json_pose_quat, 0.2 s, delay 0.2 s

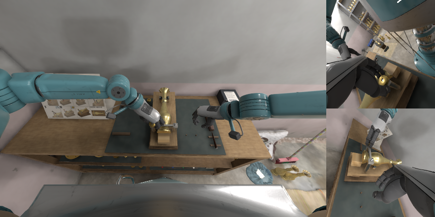R 365 -172 202, 0 1 -100, 65 76 1, 16, tips 16 31 124, 24 62 125, 7 62 125. L 364 51 208, 18 1 -98, 35 93 7, 33, tips 16 -23 125, 24 -70 125, 6 -71 125. Base. Head 0 52. Camera 111 0 644, 61 0 -79, 0 -100 0
{"right": {"position": [0.365, -0.172, 0.202], "rotation": [0.001, 0.347, 0.938, 0.003], "gripper": 0.016, "thumb": [0.016, 0.031, 0.124], "index": [0.024, 0.062, 0.125], "middle": [0.007, 0.062, 0.125]}, "left": {"position": [0.364, 0.051, 0.208], "rotation": [0.088, 0.179, 0.980, 0.022], "gripper": 0.033, "thumb": [0.016, -0.023, 0.125], "index": [0.024, -0.070, 0.125], "middle": [0.006, -0.071, 0.125]}, "base": [0.000, 0.000, 0.000], "head": [-0.001, 0.909]}

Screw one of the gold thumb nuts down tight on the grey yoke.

{"right": {"thumb": [0.015, 0.030, 0.124]}, "left": {"position": [0.361, 0.050, 0.209], "rotation": [0.088, 0.009, 0.996, 0.001], "gripper": 0.032}}
